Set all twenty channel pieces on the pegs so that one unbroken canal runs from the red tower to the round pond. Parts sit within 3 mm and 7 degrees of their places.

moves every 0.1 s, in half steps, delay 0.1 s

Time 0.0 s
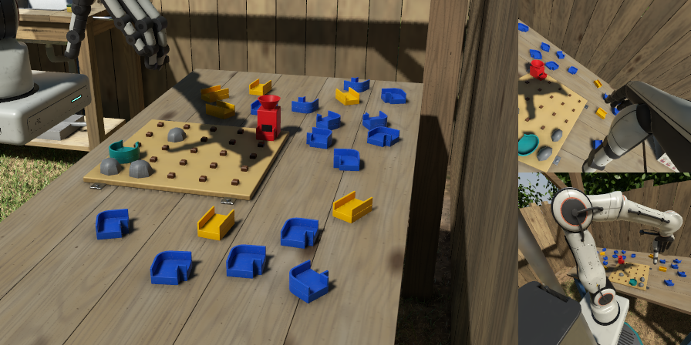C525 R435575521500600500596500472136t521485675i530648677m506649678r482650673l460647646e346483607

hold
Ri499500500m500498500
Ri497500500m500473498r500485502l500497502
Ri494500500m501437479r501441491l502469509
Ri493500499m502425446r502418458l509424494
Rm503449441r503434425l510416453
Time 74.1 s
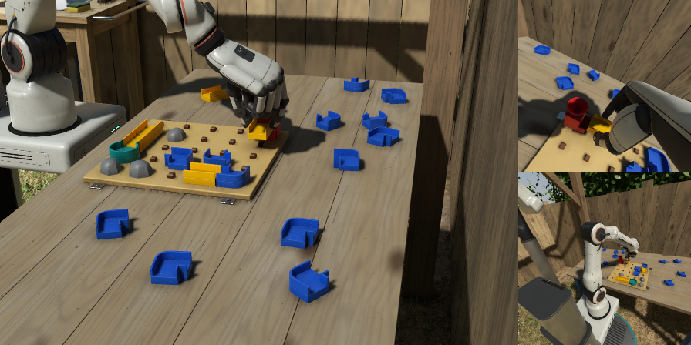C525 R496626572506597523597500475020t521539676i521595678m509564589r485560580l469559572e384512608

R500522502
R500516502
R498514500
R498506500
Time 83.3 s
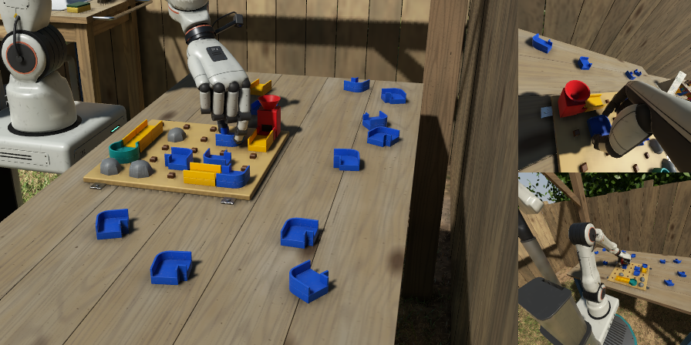C525 R479632578500600500550500414029t521532676i521600678m509564589r486561579l469559572e374510618

R498502500t500503500i500497500
Rt500499500i500501500
Rt500499500i500501500
R498500498t500498500i500502500
Rt500498500i500502500
R500494500t500494500i500505500m500499503r500499502l500499502
R500478500m500499508
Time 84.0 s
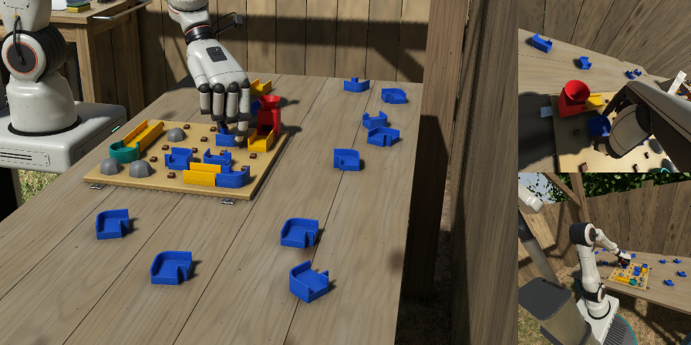C525 R479632578500600500550500414033t521530676i521603678m509564589r486561579l469559572e374510618

R502458500m500497510r500497508l501497507
R512430505500496500500m500499510r500498506l501499504
R527412511500492500500m500500508l501498507
R559420523500486500500r500500503l501499506
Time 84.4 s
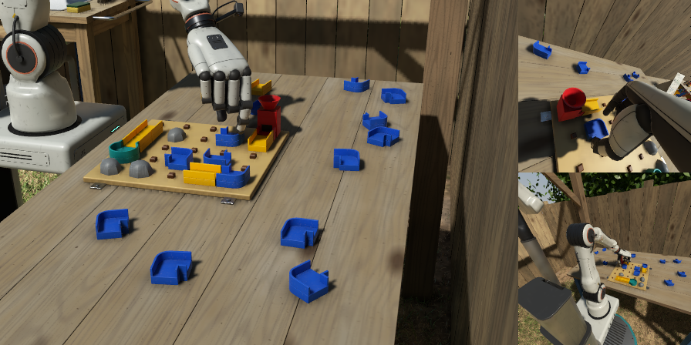C525 R481621578500600500552500415039t521524676i521607678m509561601r486558587l469557578e368509619

R588444534500482500500i500501500
R606464541500480502500m500500501r500500503
R610476544502478500500r500500503l500500501
R612484544502478498500r500500503
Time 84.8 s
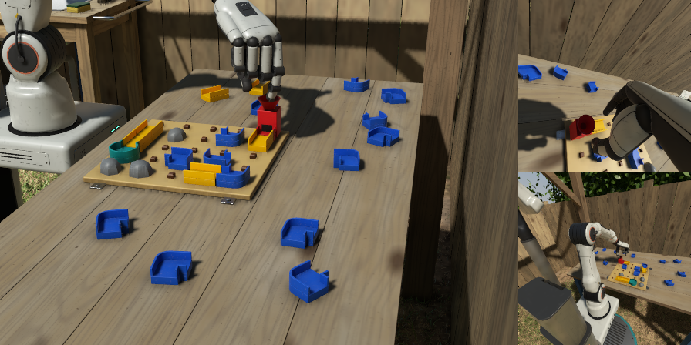C525 R501609586499600500563500422039t521524676i521608678m509562605r486558591l470556584e382511618

R610490544500480498500
R612496544500480496500r500499502
R612502544500478496500
R610506542500480496500
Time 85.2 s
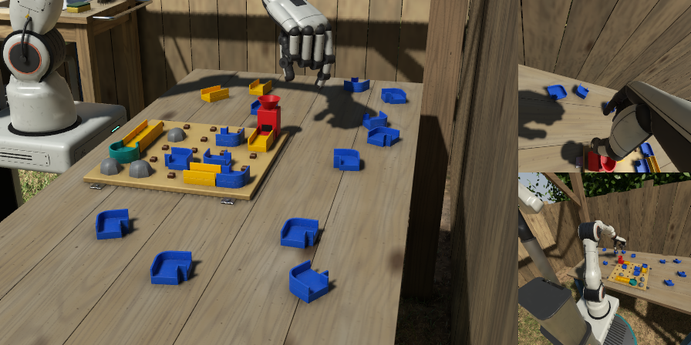C525 R523608594499600500573501432039t521524676i521608678m509562605r486557593l469556584e396514618

R610512542502480496500
R608520541502480496500
R604530539500480496500
R588550532500482496500
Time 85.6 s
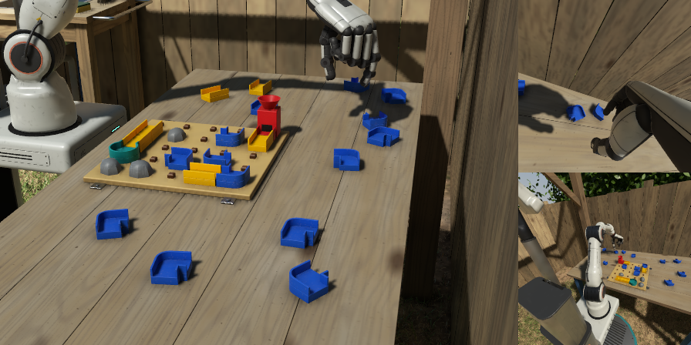C525 R551612605498600500584501446039t521524676i521608678m509562605r486557594l469556584e422528619

R567566525500484496500
R537562512
R512546503
R498522498502500494500
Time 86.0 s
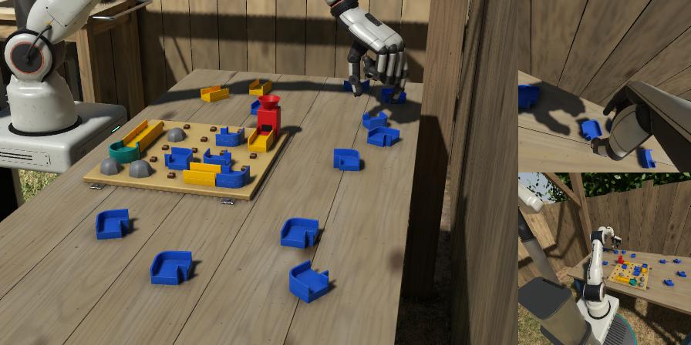C525 R563623610498600499589502454039t521524676i521608678m509562605r486557594l469556584e431536620

hold
hold
R498498498
hold
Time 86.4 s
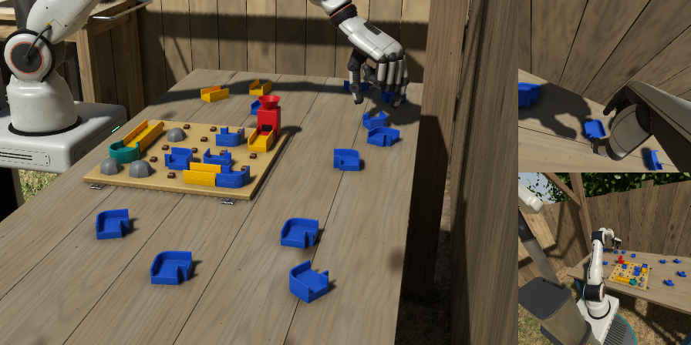C525 R563626610500600500589500454039t521524676i521608678m509562605r486557594l469556584e430536620

hold
R498510498
R498522496500502500500
R498532496
R498532498
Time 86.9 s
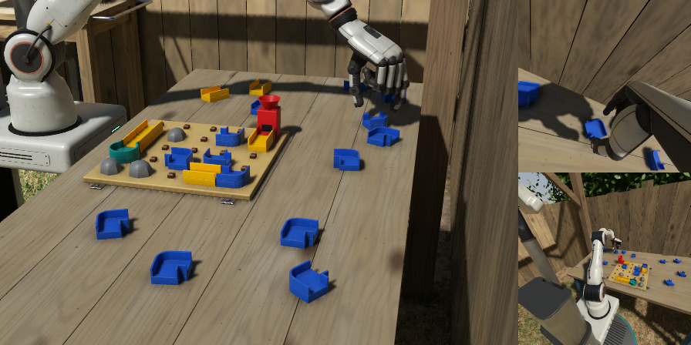C525 R563629609500600500588500453039t521524676i521608678m509562605r486557594l469556584e431537620

R496526500
R498514500
R498504500
hold
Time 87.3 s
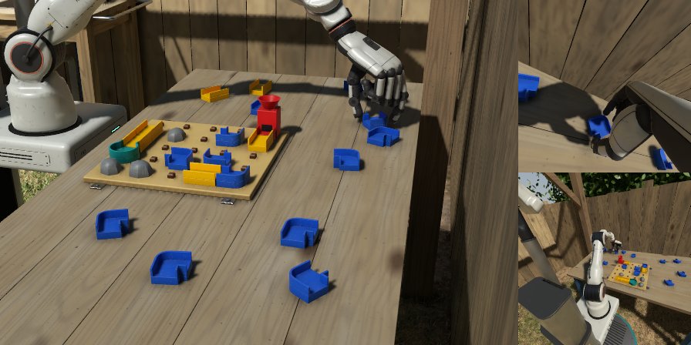C525 R563635609500600500588500453039t521524676i521608678m509562605r486557594l469556584e432538620

hold
hold
Rt500506500i500495500
R498500498
Rt500505500i500495500
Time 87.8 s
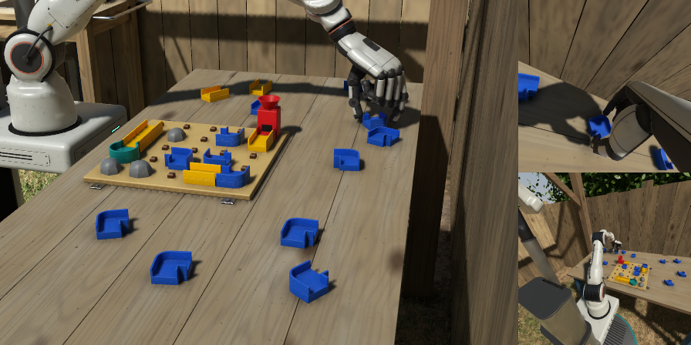C525 R563635609500600500588500453035t521527676i521606678m509562605r486557594l469556584e432538620

R498500498t500504500i500495500
R498500500t500504500i500495500
R498498500t500499500i500499500
R498482500t501504499i501495499m499500499r500501499l501500499
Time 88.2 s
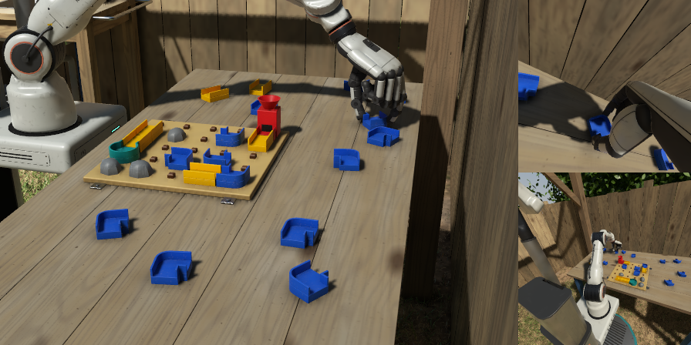C525 R563635609500600500588500453030t521531677i521602678m509562605r486557594l469556584e433538620

R496460494500502500500t501509498i501491498m500500496r500500496l501501496
R488436467500506500500t501513498i501488498m500500495r500500496
R473430439500512500500m500500495r500500496l501501496
R450442419500518500500i501488498m500500495r500500496l501501497
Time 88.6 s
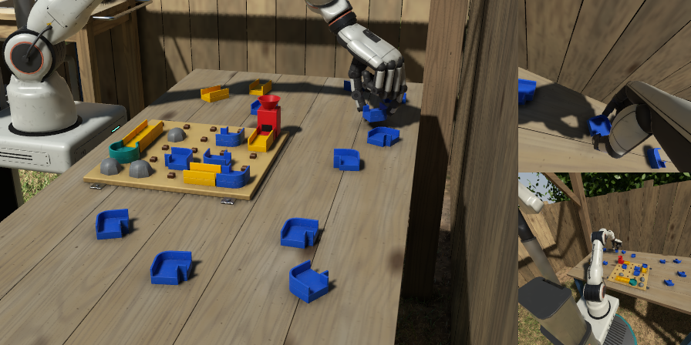C525 R562628607500600500587500451028t522532676i521600678m509562601r486557590l470556581e430536619

R426462410500520500500m500500496r500500496l500501497
R410476411500520500500m500500496r500501496l500501497
R404482415500520502500m500500496r500501496l500501497
R400488419500522502500m500500496r499501496l500501497
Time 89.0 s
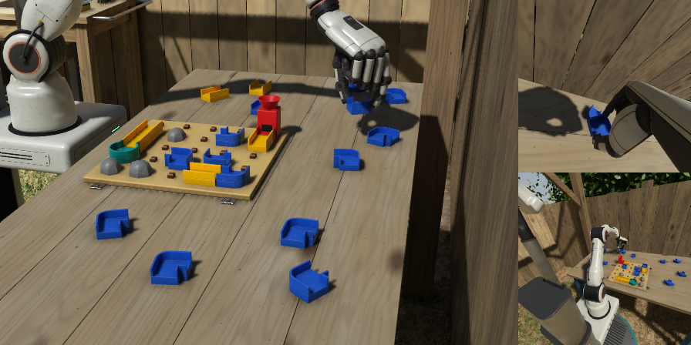C525 R545618586501600500578499438027t522532676i521600678m509562595r486557585l470558576e414523613

R396492421500522502500m500501496r499501496l500501497
R394496427500522504500
R391498428498522504500m500502498r500502498
R389502434498520504500
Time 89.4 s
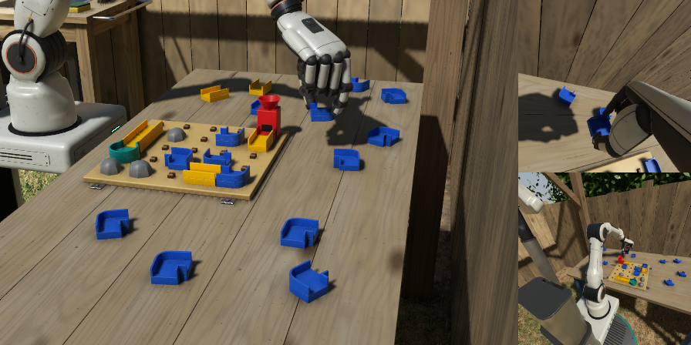C525 R525617571501600501568500427028t522532676i521600678m509563590r486558581l469559573e403517612

R385506442500520504500
R382510454500522502500t500511498r499502499l500500499
R391516471500520502500
R426524488498512504500
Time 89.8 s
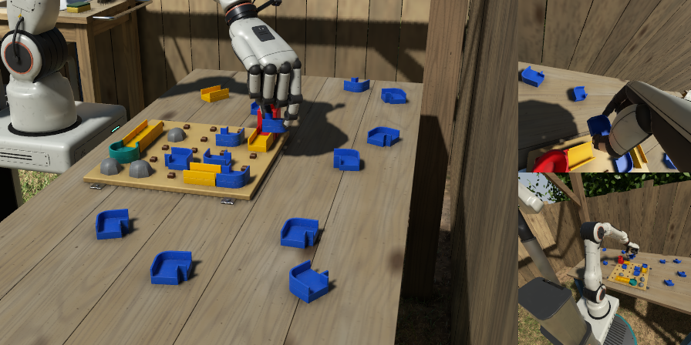C525 R501618559502600501556500417029t521532676i521600678m509564589r486560580l469559573e387512613

R466530498498506504500
R490522501
hold
hold
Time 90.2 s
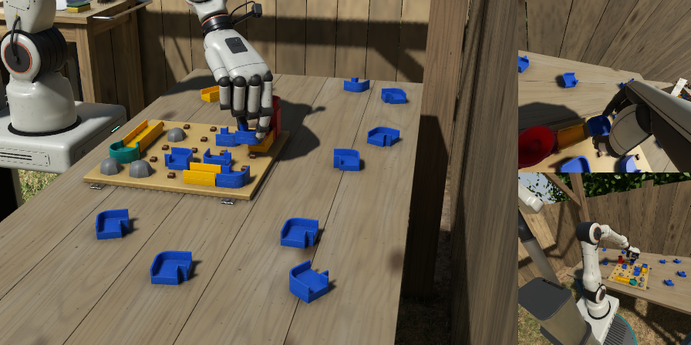C525 R491623558501600500551500414029t521532676i521600678m509564589r485561579l469559572e382511614

hold
hold
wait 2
R500504502
R502512502
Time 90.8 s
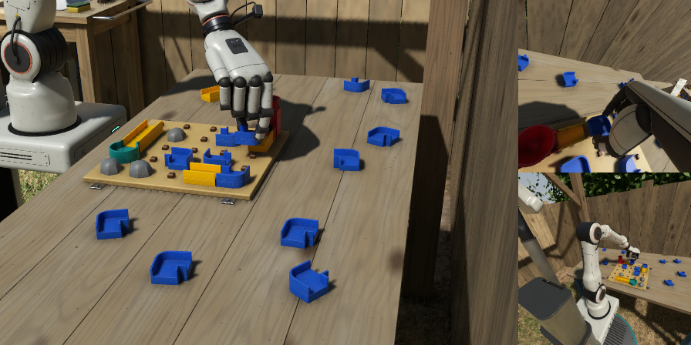C525 R491624558500600500551500414029t521532676i521600678m509564589r485561579l469559572e383511614

R500522502
R500528500
R500526502
R498522502
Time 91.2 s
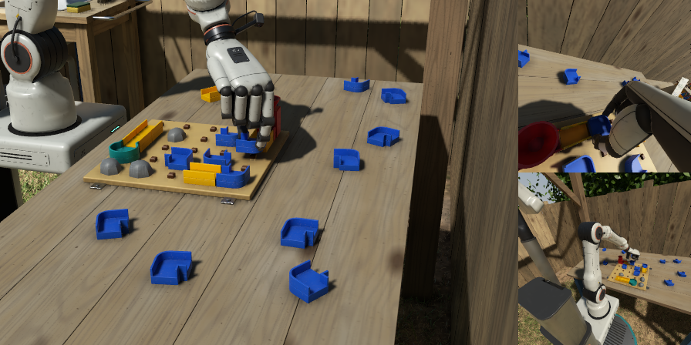C525 R491629558500600500551500414029t521532676i521600678m509564589r485561579l469559572e386512613

R498518502
R498512500
R498506500
hold
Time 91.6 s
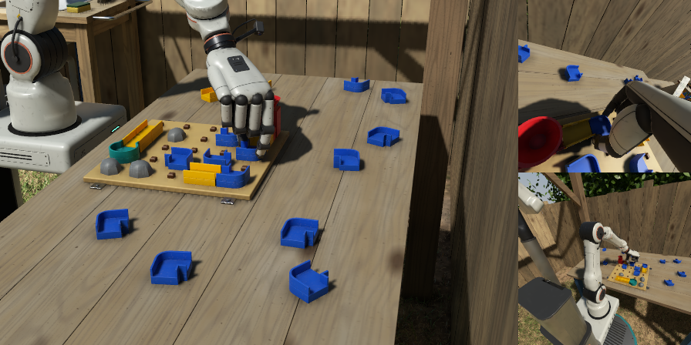C525 R491632558500600500551500414029t521532676i521600678m509564589r485561579l469559572e387512612

hold
Rt500506499i501494499
R500502500t500499500i500499500
Ri500501500
R498500500t500499500i500502500
R498498500t500498500i500502500
R498494500t500497500i500503500
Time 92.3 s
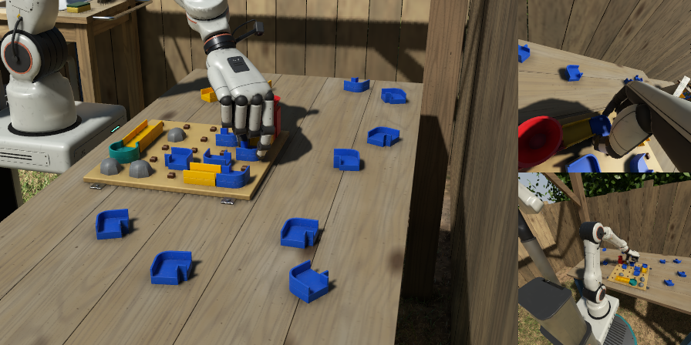C525 R491633558500600500551500414032t521530676i521602678m509564589r485561579l469559572e387512612

R500478500t500494500i500506500m500499506r500498505l501498504
R500460492t501496500m500499508
R510452456500502500500m500500508r500497509l501497508
R520456415m500500508r500499506l500499505
